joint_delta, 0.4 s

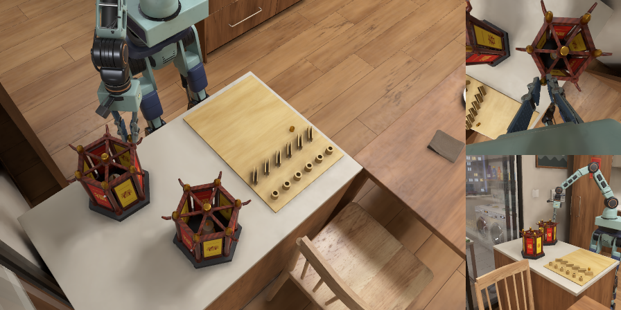R joints 48 28 3 102 -2 43 1, 401 -375 260, 10 -10 -99, -70 -71 0, 16. Torso joints 437. Base. Camera 1043 -599 1190, -37 37 -85, 66 75 4

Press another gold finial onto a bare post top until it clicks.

R507510506502496489504493 B500500500
